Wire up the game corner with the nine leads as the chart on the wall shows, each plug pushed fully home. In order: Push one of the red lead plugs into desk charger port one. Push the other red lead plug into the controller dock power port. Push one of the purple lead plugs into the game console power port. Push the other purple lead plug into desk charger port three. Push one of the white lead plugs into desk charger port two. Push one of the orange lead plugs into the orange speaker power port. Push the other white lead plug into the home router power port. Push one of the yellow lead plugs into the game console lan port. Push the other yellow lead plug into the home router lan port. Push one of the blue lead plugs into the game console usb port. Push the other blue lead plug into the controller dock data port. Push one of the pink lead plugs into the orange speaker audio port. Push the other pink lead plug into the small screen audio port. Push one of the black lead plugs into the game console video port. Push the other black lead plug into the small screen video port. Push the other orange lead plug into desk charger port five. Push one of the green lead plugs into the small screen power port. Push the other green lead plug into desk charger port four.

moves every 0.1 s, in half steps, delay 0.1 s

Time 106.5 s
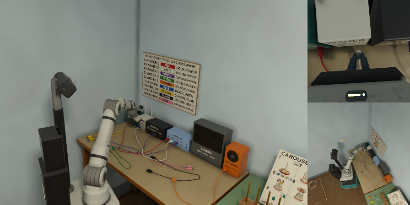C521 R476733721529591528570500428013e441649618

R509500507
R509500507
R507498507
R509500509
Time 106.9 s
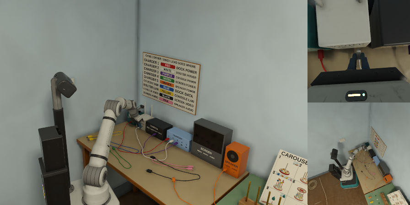C521 R478733723529591528570500428013e442651619

R509500509
R509498509
R511498509
R513498512
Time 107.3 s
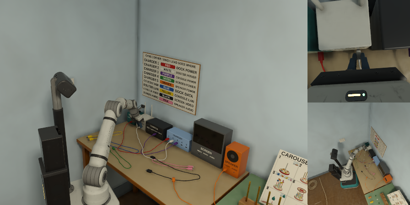C521 R479733724529592527570500428013e443652620

R515498514
R516498516502500498500
hold
hold
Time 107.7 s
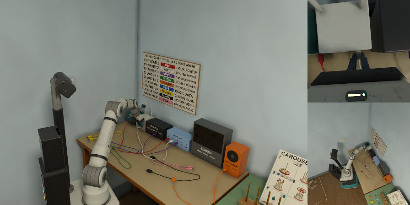C521 R480733724528593526570499428013e443654622

R509498509
R506498505
R502498500
R498498498
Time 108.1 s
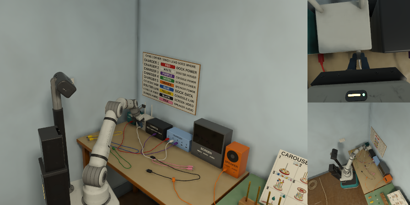C521 R480733724528592527570500428013e443653621

R496498496
hold
hold
R500498500500500500500
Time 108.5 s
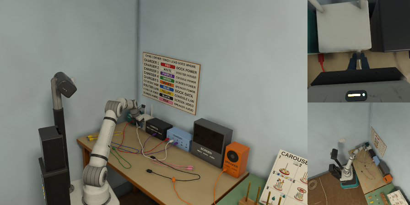C521 R480733724529591528570500429013e443652620

hold
hold
hold
R500498498500500500510
R498498498500500500509
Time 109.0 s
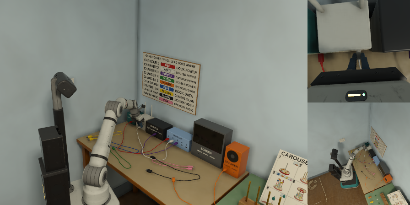C521 R480733724529592528570500429013e443652620

hold
R500500500
R500500500
R489482489
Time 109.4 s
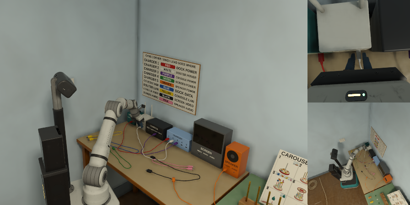C521 R480733724529592528570500429022e443652620

R472458477500498500505
R453446470500480500500
R439454471500460500500
R430472476500444500500
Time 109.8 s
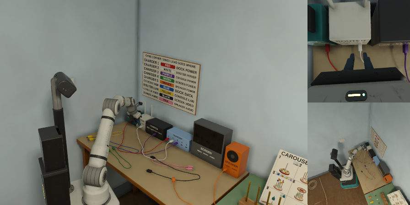C521 R471724719525591532580500439027e439644612

R428488480500438500500
R430500482500436500500
R430500482500436500500
R428500480502434500500
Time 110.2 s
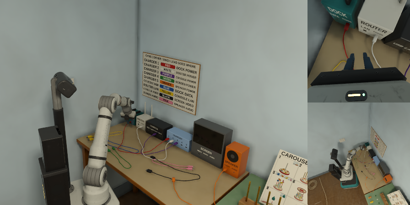C521 R456722715508591540598500481027e436638604

R428500478502434500500
R428500478500434500500
R428500478500434500500
R428500478500436500500
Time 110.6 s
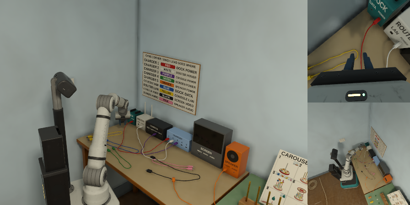C521 R440723710488591540596500529027e434636600

R428500476500436500500
R428500476500434500500
R429500474500434500500
R431500474500434502500
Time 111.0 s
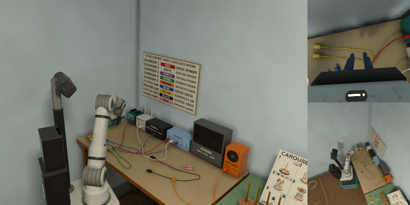C521 R425722705472591530572499570027e432635600

R431500474500434502500
R431502474500434502500
R431500472502436500500
R433500472500436500500
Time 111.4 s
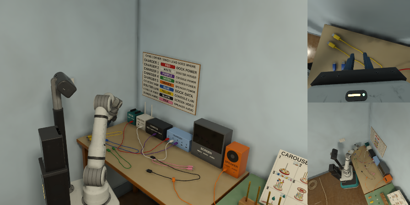C521 R410723699460591514531499595027e429637603

R435500470500434502500
R435502472500434502500
R435502470500436502500
R437514473500438500500
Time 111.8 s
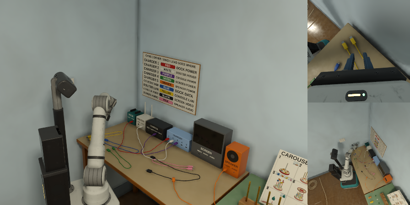C521 R397723693458591494484500599027e424640608

R442530475500440500500
R460544481498458502500
R481546492498480502500
R496534498
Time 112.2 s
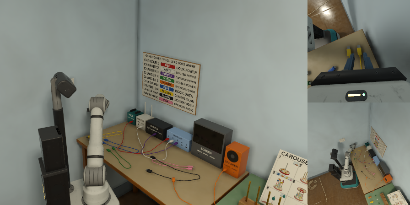C521 R388731689462590480454500589027e420644613

R498518500
hold
hold
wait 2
R494510499500498500500
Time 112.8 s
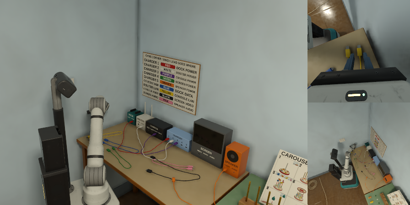C521 R388733689462590480454500589027e420645614

R488520501500496500500
R488528499500496500500
R494528497
R496522498
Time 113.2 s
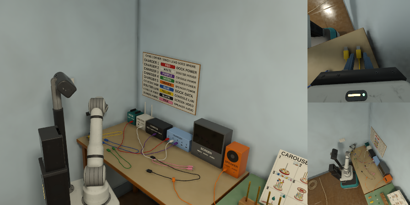C521 R386738689462590479452500588027e418647616

R496514500
R498506500
hold
R500500500500500500481
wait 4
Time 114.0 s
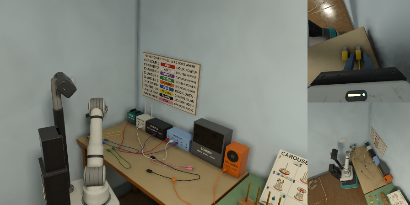C521 R385740688462590479452500588027e418647616

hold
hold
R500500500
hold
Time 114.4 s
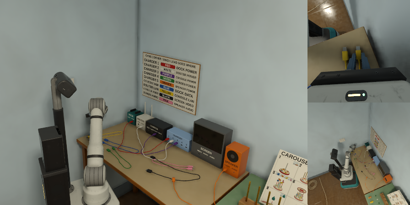C521 R385740688462590479452500588015e418647616

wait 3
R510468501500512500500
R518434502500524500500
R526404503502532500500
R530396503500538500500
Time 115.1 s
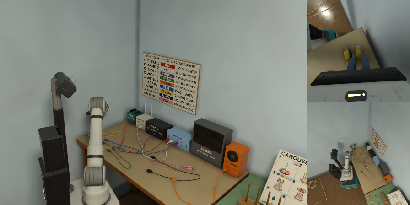C521 R388731689460590484463500593015e421642610

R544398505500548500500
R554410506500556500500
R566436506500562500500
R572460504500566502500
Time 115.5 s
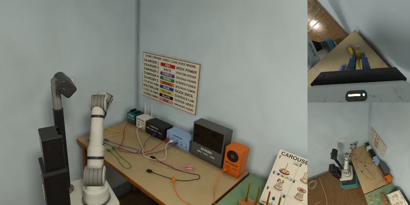C521 R397711690457590500499499600015e426634598

R578484505500568502500
R582498505500568500500
R584506506500568498500
R584508504500568498500
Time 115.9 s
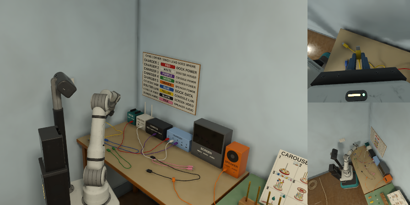C521 R414708691461590521547500588015e430629588

R584510504500568500500
R586510504500566500500
R586510502498566500500
R587510500500568500500
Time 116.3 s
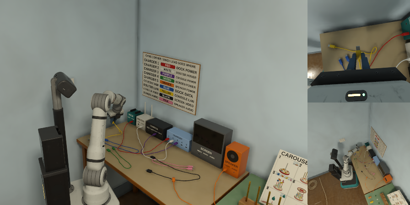C521 R433710692476590537583500555015e432628582

R587510500500568498500
R589510500500568498500
R587510500500568500500
R587510498500568500500
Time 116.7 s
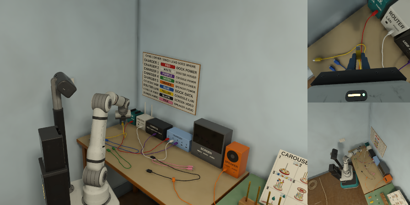C521 R451712692496590544600500509015e433627581

R587510496498568500500
R589512496498568500500
R591518496500568500500
R591526498500566498500
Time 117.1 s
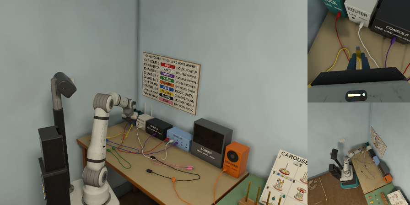C521 R470715692517590540592501460015e436629585

R584538502500556498500
R574552504498542500500
R557562509498524500500
R543566513
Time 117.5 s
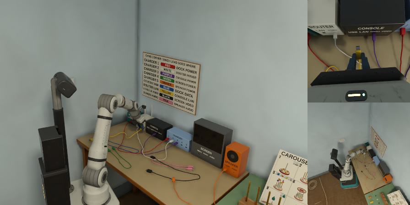C521 R487724692530590531571500430015e441634594

R532550516
R528530517
R517514514
R507506507
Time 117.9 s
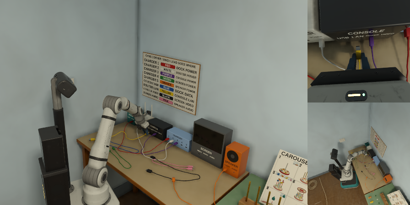C521 R494733696531590530570500429015e445638600

hold
R502500500
hold
R500500500
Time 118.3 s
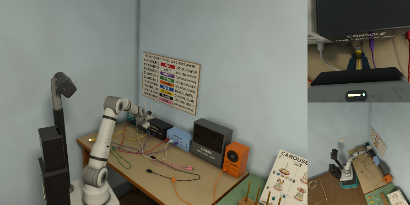C521 R494734696531590530570500429015e446638601

hold
hold
hold
hold
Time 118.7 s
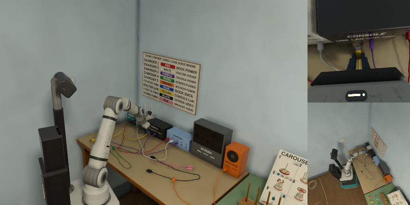C521 R494734696531590530570500429015e446638601

hold
R500498500498500504500
R500498500495500506500
R502498500493500507500
R502498500493500507500
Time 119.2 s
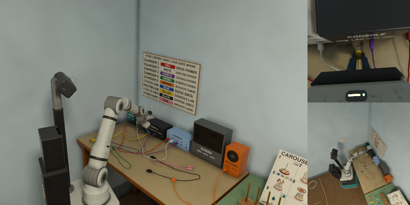C521 R494734696529592528570500429015e447639601

R502498498493500509500
R502498500493500507500
R504498504
R505498507
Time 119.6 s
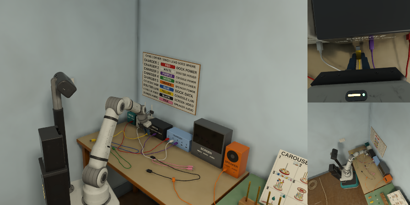C521 R495733696524594524570500429015e448640603

R507500507
R509500507
R509500509
R507500507
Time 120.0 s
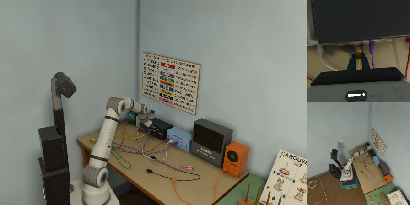C521 R496733698524594523570500429015e449641605

R507500507
R509498507
R509498509
R509500509500500500500
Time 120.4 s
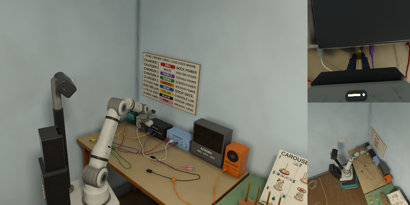C521 R498733699523594523570500429015e450642606

R511500511
R511500511
R513500514
R515500514
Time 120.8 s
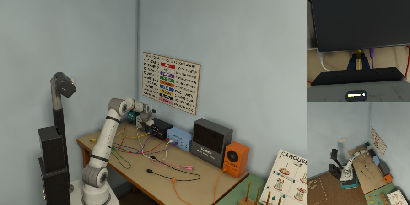C521 R499733700523595522570500428015e451644607

R515500514
R515500514
R516500516
hold
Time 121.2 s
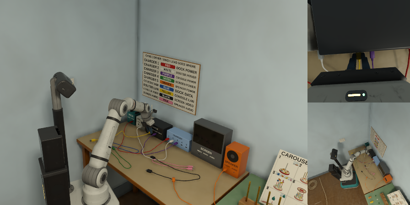C521 R500733701522595521570500428015e452645608

R502502502502500498500
hold
hold
hold
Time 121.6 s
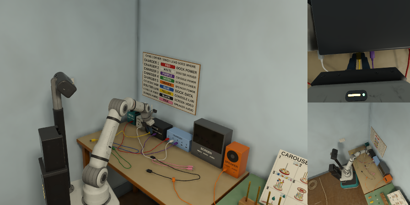C521 R499733701523595522570500428015e451644608

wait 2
R502500500502500498500
R500500498
R498500498502500498500
hold
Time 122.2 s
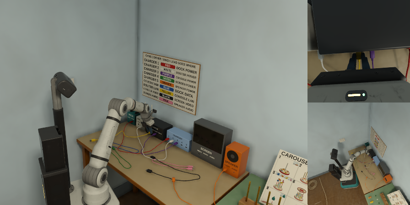C521 R499733701523595523570500428015e451643607

hold
hold
R498500498500500500510
R498500498500500500509
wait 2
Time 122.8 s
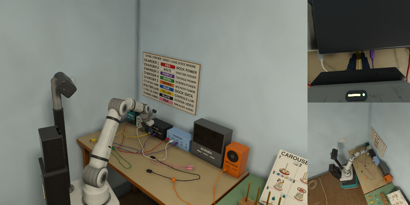C521 R499733701524594524570500428019e451643607

R500498500
hold
R494490495
R484466484500498500500
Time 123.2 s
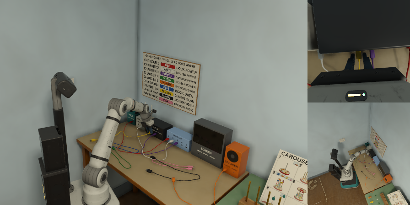C521 R499733700524594523570500428024e450643606

R465448476500488500503
R438450475500468498500
R420468479500450498500
R415486482502438498500
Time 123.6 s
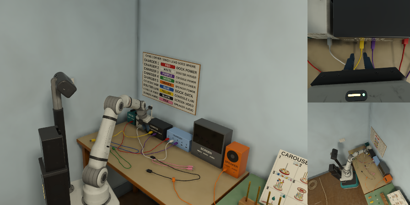C521 R487723696519594528583500445027e444635597

R417498484502434498500
R415502488502434498500
R415500488502434498500
R415500486502434500500
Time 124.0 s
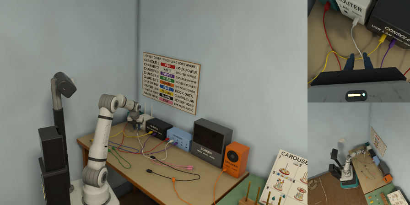C521 R469723693505593536599499490027e439631590

R415500484502434500500
R415502484502432500500
R415502484502432500500
R415502484502434500500
